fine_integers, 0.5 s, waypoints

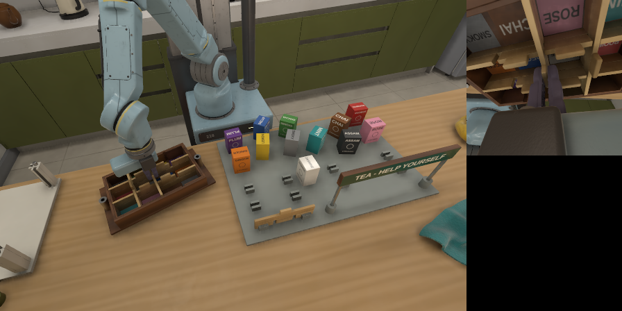R 436 -237 59, 0 0 -100, 29 -96 0, 5. Base. Camera 899 -95 555, -68 13 -72, 24 97 -6
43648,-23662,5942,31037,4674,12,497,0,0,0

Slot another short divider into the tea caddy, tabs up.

43636,-23660,5335,31033,4674,19,226,-1,3,0
